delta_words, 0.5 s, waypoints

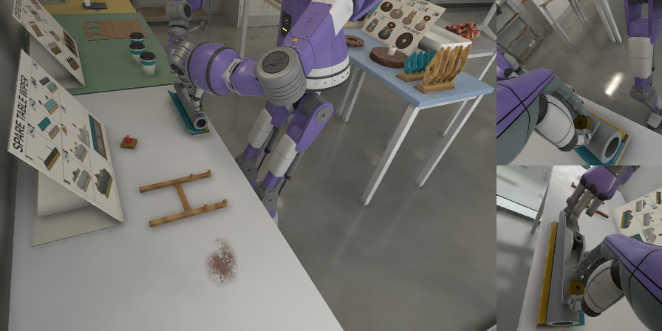R -176 554 1068, 1 100 1, 5 1 -100, 18, tips 14 31 124, 24 64 125, 6 63 125, -10 42 56. L -99 555 902, -1 100 0, -10 0 -100, 18, tips 16 -30 124, 24 -63 125, 6 -64 125, -10 -43 56. Base. Camera 1428, 8 66 75, 99 -11 0

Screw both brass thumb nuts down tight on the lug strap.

R right 2 near 2 cw 47 tipleft 1 close 15t503514496i498492497m500495498r500500501 L left 1 away 1 cw 48 close 15t499485495i499507498m500508497r500500500 B500500500
